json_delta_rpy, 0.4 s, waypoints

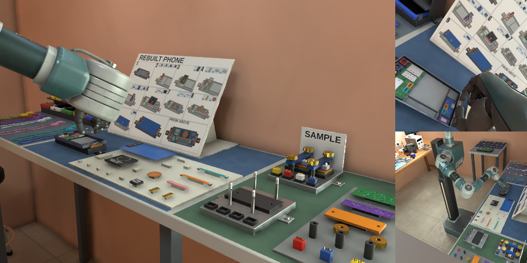R 526 53 48, -1 -1 -100, 100 -2 -1, 3, tips 18 34 107, 19 60 108, 7 44 74, -10 41 66, -22 40 59. Base. Camera -48 -876 332, 72 65 -25, 68 -74 1

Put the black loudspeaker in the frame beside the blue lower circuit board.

{"arm": {"position": {"x": -20.5, "y": -80.2, "z": 7.8}, "rotation": {"roll": 0.3, "pitch": -0.3, "yaw": 24.8}, "grip": 0.16, "thumb": {"thumb_x": -1.2, "thumb_y": -7.7, "thumb_z": 0.2}, "index": {"index_x": -2.0, "index_y": 8.0, "index_z": 0.0}, "middle": {"middle_x": 0.0, "middle_y": 0.0, "middle_z": 0.1}, "ring": {"ring_x": 0.0, "ring_y": 0.0, "ring_z": 0.2}, "little": {"little_x": 0.2, "little_y": 0.0, "little_z": -0.6}}}
